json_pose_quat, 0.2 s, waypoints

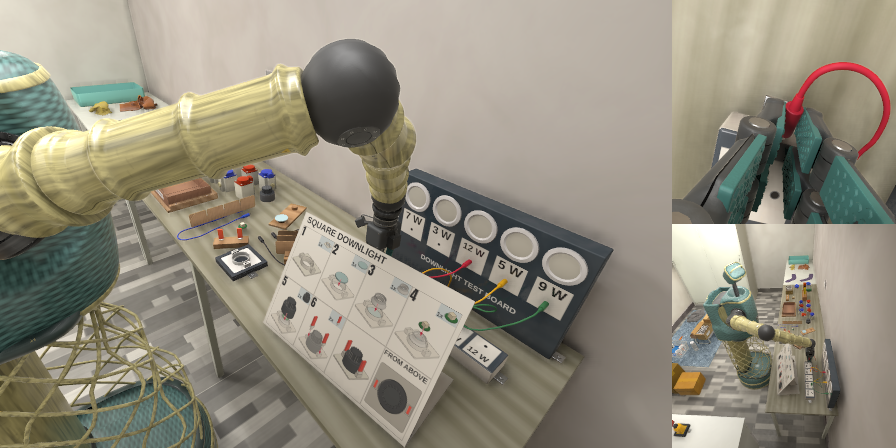R 768 -306 61, -1 1 -100, 100 7 -1, 11. Base. Camera 202 -853 685, 51 68 -53, 81 -58 4
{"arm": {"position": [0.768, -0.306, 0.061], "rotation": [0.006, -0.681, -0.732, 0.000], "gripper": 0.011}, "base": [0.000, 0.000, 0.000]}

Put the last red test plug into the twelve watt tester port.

{"arm": {"position": [0.769, -0.318, 0.071], "rotation": [0.001, -0.682, -0.731, 0.003], "gripper": 0.000}}
